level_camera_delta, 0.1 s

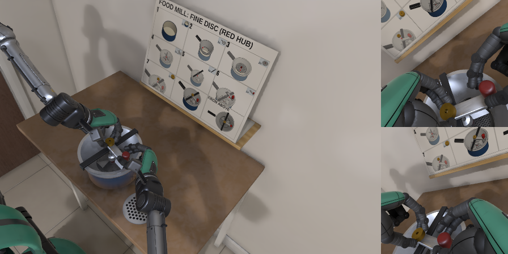R -128 652 473, -77 42 48, 53 0 85, 18, tips 15 29 125, 24 63 125, 7 62 125, -10 41 65, -21 39 59. L -183 654 520, 0 100 0, -61 -1 -79, 20, tips 16 -30 124, 24 -65 125, 6 -64 125, -10 -40 61, -21 -40 55. Base. Camera 804, 7 74 67, 100 -10 0

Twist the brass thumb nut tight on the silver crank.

R501500501500500500499t500501500i500500500m500499500r500500499l500500500 L500499500500557499485t501479493i499511497m500511496r500500499l500500498 B500500500
